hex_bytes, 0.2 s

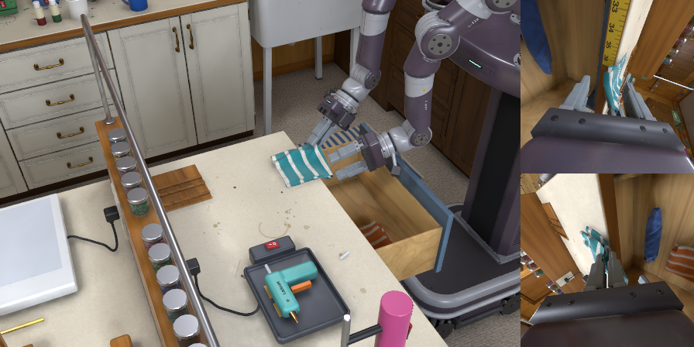R 106 944 1247, -63 65 -43, 61 76 25, 10. L 160 973 1176, -92 35 -16, -33 -94 -13, 60. Base. Camera 1780, -3 64 77, 100 4 0

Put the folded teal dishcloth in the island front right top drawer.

800800800800800800EA880E8118498008008005B7800800800
